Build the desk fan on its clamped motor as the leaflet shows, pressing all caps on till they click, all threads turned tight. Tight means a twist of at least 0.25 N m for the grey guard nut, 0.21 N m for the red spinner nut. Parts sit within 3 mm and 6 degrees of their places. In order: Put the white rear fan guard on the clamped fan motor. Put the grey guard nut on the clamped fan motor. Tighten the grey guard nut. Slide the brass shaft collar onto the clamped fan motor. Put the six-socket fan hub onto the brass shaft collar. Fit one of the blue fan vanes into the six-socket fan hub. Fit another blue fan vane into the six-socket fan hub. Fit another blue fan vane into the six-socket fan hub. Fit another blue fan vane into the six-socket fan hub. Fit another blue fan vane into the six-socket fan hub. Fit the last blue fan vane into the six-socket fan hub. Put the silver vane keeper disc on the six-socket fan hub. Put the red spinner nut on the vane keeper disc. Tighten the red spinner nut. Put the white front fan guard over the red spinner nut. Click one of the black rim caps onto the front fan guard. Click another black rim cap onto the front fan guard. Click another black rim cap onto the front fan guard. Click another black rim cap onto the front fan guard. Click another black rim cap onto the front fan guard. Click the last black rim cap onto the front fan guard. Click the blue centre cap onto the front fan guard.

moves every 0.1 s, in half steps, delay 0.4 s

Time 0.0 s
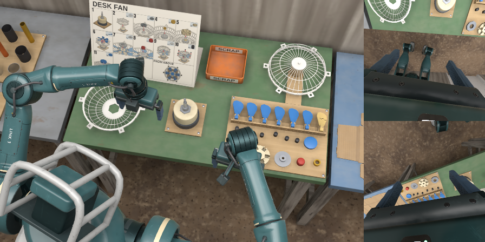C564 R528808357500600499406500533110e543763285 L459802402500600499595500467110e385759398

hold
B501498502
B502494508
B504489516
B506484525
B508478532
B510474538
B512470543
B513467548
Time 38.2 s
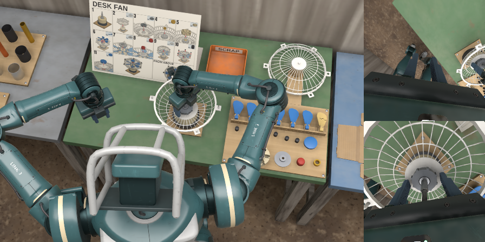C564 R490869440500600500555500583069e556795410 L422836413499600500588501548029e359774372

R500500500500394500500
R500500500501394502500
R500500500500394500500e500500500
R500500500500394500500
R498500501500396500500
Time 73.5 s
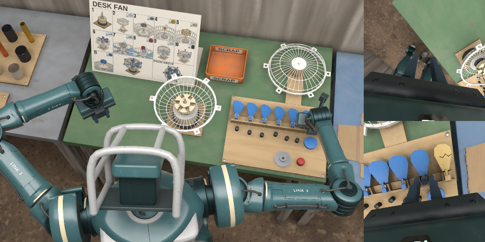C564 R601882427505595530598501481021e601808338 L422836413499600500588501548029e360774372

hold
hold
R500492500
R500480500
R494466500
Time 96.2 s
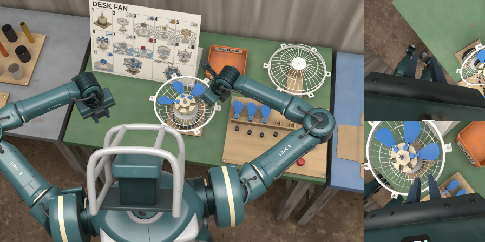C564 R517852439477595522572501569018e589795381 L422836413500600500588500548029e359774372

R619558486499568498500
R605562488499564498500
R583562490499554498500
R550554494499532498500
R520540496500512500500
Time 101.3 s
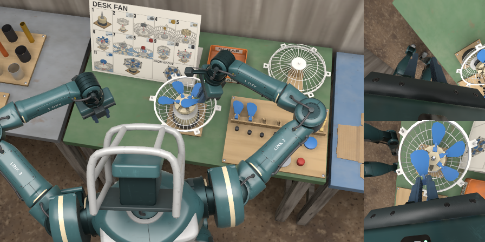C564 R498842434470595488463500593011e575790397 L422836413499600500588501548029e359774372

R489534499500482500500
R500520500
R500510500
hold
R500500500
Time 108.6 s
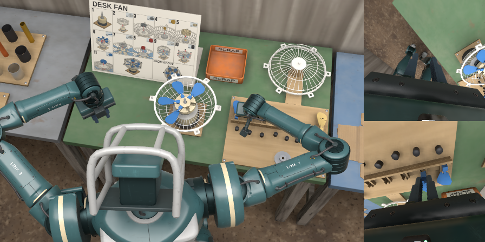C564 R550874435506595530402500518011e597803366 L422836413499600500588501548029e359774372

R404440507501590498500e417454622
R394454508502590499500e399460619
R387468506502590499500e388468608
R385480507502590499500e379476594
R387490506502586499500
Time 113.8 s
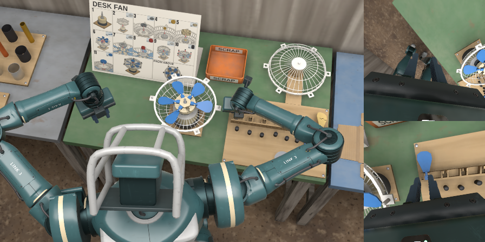C564 R537874438501595530599504486018e593804375 L422836413499600500588501548029e359774372

hold
R501510502500502500503
R501520504501504502500
R502524501501504502500e496500507
R502520499500502500500
R500510500
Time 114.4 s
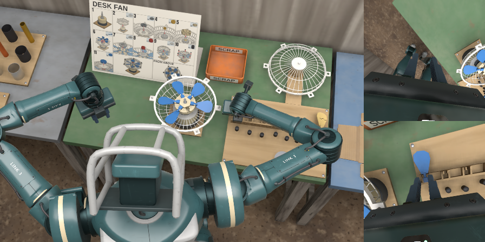C564 R537877438502595531599503484018e592805376 L422836413499600500588501548029e359774372

hold
hold
hold
R500500500500500500479
hold
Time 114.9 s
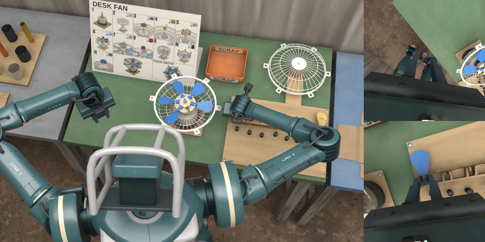C564 R538882438502595531598504481021e592805377 L422836413499600500588501548029e359774372

hold
hold
hold
hold
R500494500
R500482500
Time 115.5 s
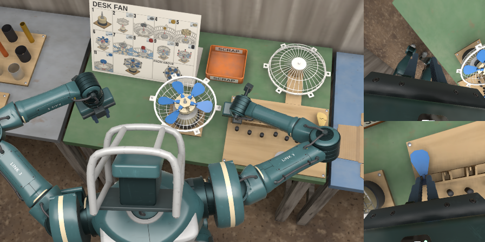C564 R538882438502595531598504481011e592805377 L422836413499600500588501548029e359774372

R500462500
R500444500
R498432501500496500500
R496430501500488500500
R494438502499470498500
R488452501499446498500
R479462500499426498500
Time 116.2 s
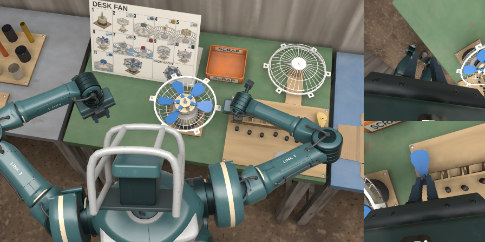C564 R538872438502595531598504482011e593803374 L422836413499600500588501548029e359774372

R474466497502416499500
R468466497502412499500
R464468498502412499500e495490510
R462474497502412499500e491486519
R461478495502412499500
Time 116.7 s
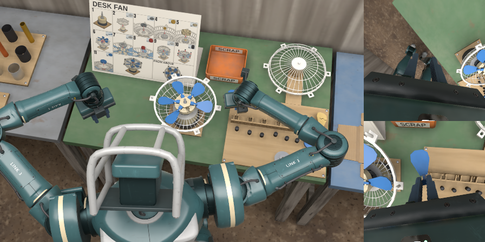C564 R534858438489595529596503527011e595801371 L422836413499600500588501548029e359774372

R458480493500410500500
R456484492500410500500
R458488491502412499500
R458490491502412501500
R458490493501412502500e459486554
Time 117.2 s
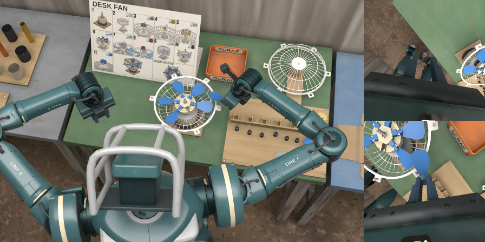C564 R524851437471595513546502589011e592799377 L422836413499600500588501548029e359774372

R458494493500412500500
R460494493502412499500
R460498493501412502500
R461500495501412502500
R463502494501412502500
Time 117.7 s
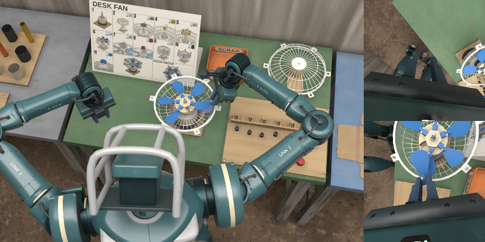C564 R513847434470594487465502594011e582796391 L422836413499600500588501548029e359774372

R463504496501412502500
R463504496501410502500e435496542
R466508497500414500500e432492539
R468510499500420500500
R473514500500436500500
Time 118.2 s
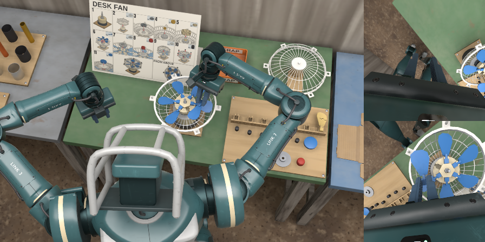C564 R502847433487594469408500538011e566797405 L422836413499600500588501548029e359774372

R480520502500460500500
R487520500500482500500
R496516499501494502500
hold
R500504500
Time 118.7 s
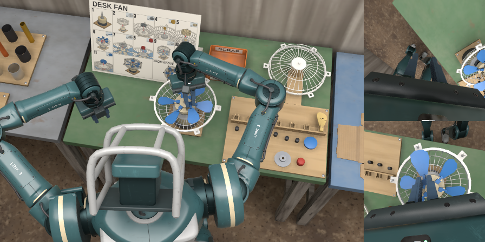C564 R494850432510594467405500470011e552797412 L422836413499600500588501548029e359774372

hold
R500500500
hold
R502500499499500498500
R502504499501500496500
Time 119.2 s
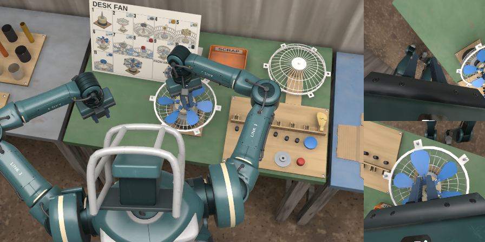C564 R493853432511594468406499465011e551798412 L422836413499600500588501548029e359774372

R502508499502498493500
R501510502
R499510504500500500500
R499510502
R500512500
R499512498
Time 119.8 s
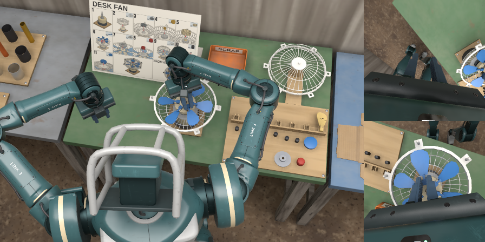C564 R493854433515594469407503465011e550798413 L422836413499600500588501548029e359774372

R500510500
R500510500
R500510500
R500506500
hold
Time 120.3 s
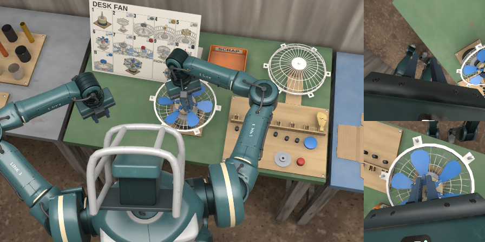C564 R493857433514594469406502465011e550800413 L422836413499600500588501548029e359774372

hold
R500500500500500500510
R500500500500500500507
hold
hold
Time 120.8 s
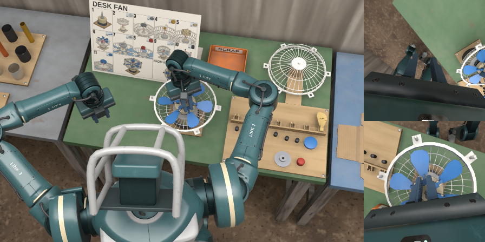C564 R493858433514594469406502465011e550801413 L422836413499600500588501548029e359774372

R500498500
R500488500
R505476496500502500500
R528476488502510501500
R555482475504520501500
R583496463507536502500
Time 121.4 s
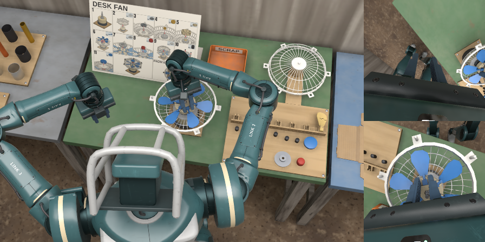C564 R493857433514594469406502465018e550800413 L422836413499600500588501548029e359774372

R600506456511548503500e619498423
R607514452511554503500e617498407
R607516452511554501500e607510396
R607520454512554499500e595512385
R610524455512554497500
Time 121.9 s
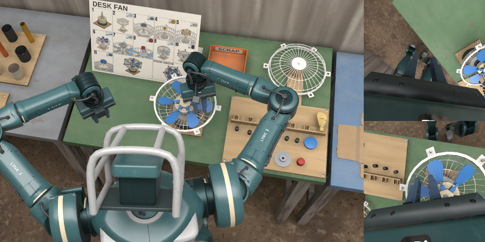C564 R510855425505596472401502489018e571799402 L422836413500600500588500548029e359774372

R608526456512554497500
R608530456511554495500
R608532456510552493500
R608536456510552493500
R608540456510554493500
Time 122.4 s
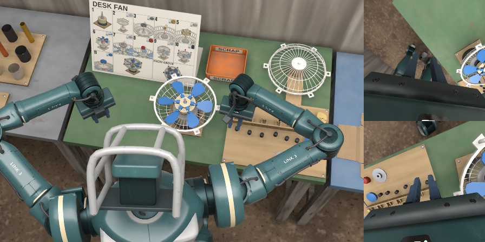C564 R538860413494599484408501540018e595802370 L422836413500600500588500548029e359774372

R602546458508554491500
R589554463507548490500e497502420 Le500500500
R573556470505540490500e494504445
R543548483503524495500
R519538492501510498500
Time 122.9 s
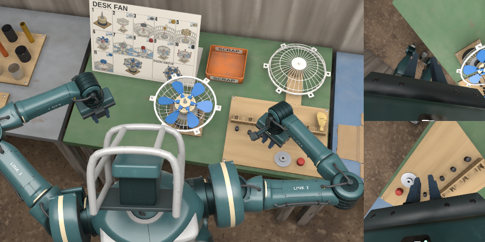C564 R567871401495600497439500579018e601803337 L422836413500600500588500548029e359774372

R504520499
hold
hold
hold
R500502500500500500519
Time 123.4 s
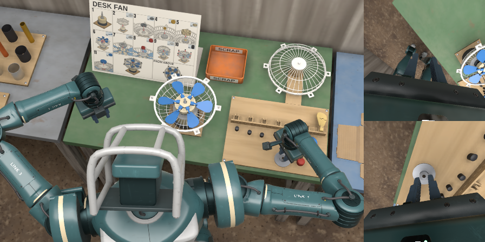C564 R577882397500600500456500590018e601804330 L422836413499600500588501548029e359774372

R499512498
R499522498
R498526501
R499522498
R499512498
R500504500
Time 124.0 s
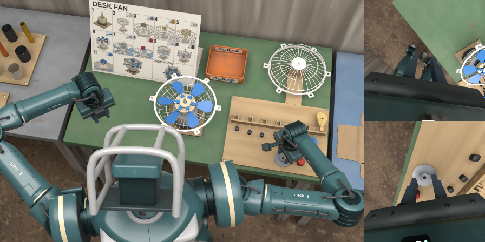C564 R577885397500600500456500590037e601803331 L422836413499600500588501548029e359774372

hold
hold
R500500500500500500463
hold
hold
hold
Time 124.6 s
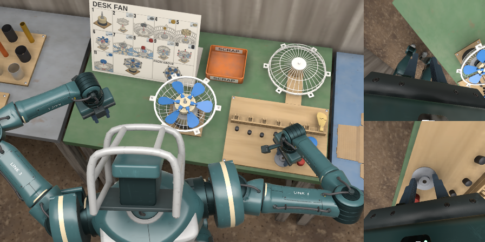C564 R577888397500600500456500590037e601803332 L422836413499600500588501548029e359774372

R498496501
R496478501
R489456505500504500500
R466434518500514500500
R439424533500522500500
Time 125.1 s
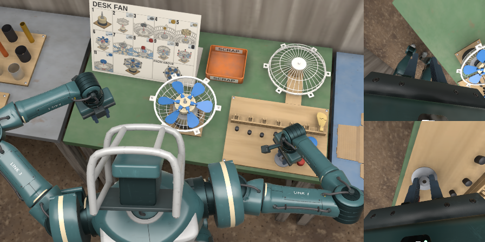C564 R577888397500600500456500590023e601803332 L422836413499600500588501548029e359774372

R418428541498526501500
R407436546498528501500
R402446550500528500500
R400452550500526500500
R398456551501526502500
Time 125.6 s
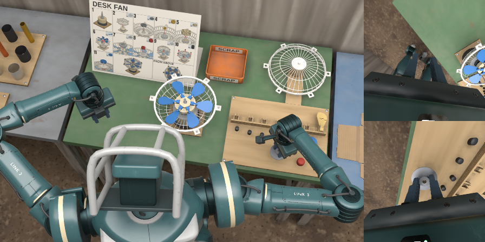C564 R568873402500600500467500594023e601803338 L422836413499600500588501548029e359774372

R396458551501528502500e463482617 Le500498500
R396462551500528500500e453474616
R397464553500528500500
R394470552501528502500
R392470552501528502500
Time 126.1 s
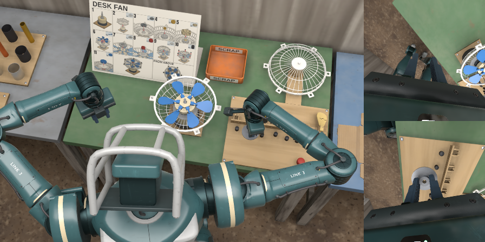C564 R541859415500600500491500600023e596802369 L422836413499600500588501548029e360774372

R392474552500528500500
R395476554502528499500e412474578
R400484550502526501500
R411490545502522501500
R440506530501512502500
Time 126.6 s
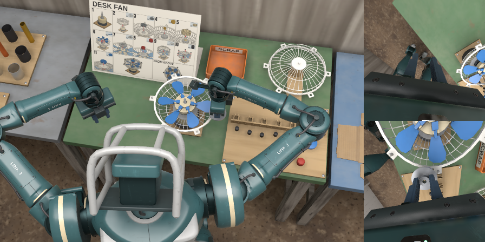C564 R513850429500600499517501598023e576796397 L422836413499600500588501548029e360774372

R467516516501506502500
R489516505
hold
hold
hold
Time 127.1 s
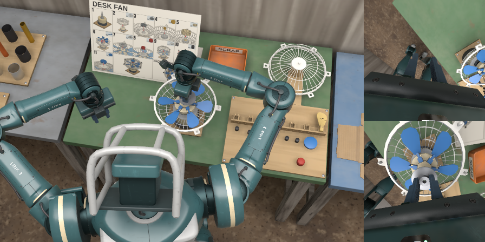C564 R491848440500600499535501594023e558794409 L422836413499600500588501548029e360774372

R501502502501500498500
R501504504
R501510502
R500516500
R502518499
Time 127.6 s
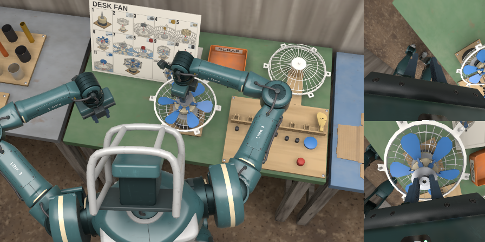C564 R490849440500600500536500593023e558794409 L422836413499600500588501548029e359774372

R502516499
R500516500
R500516500
R500518500
R500516500
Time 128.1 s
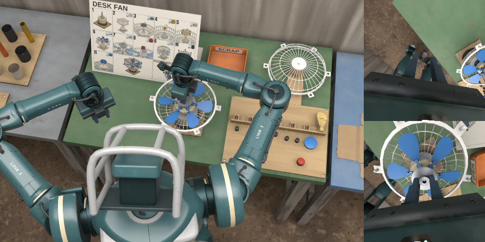C564 R490853440501600500536500593023e558796409 L422836413499600500588501548029e359774372

R500510500
hold
hold
R500502500500498500518
hold
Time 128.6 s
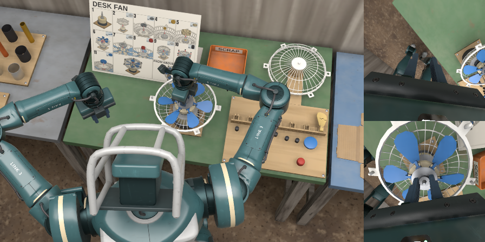C564 R490857440501600500536500593023e558797409 L422836413499600500588501548029e359774372

hold
hold
R504490499
R511474495
R537468483
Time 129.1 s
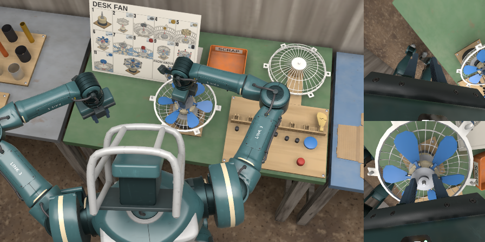C564 R490857440501600500535500594041e558798409 L422836413499600500588501548029e359774372

R574480468
R600496456
R609506451
R608510450498498499500
R610514449
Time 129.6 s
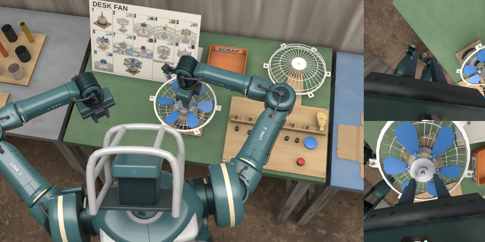C564 R498852437501600500535499594041e566796405 L422836413500600500588500548029e359774372

R611516451
R609518451
R608520450
R608522450500498500500
R609524451
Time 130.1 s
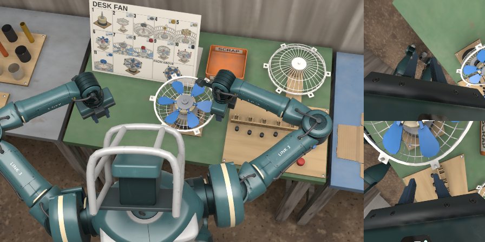C564 R528855424500600500534500594041e589800381 L422836413500600500588500548029e359774372

R607524454499498498500
R607528452e512514392 Le500500500
R607530452e503516397
R605534453e497514403
R605538453499498498500
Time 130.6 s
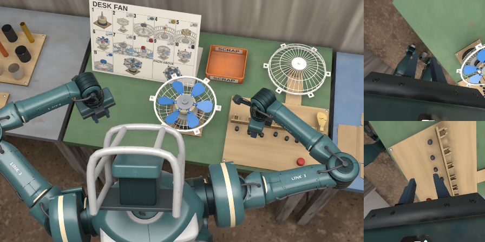C564 R557861410500600500533500594041e601803350 L422836413500600500588500548029e359774372

R595544455
R584552461
R561550472
R531544485
R511530495e499506504
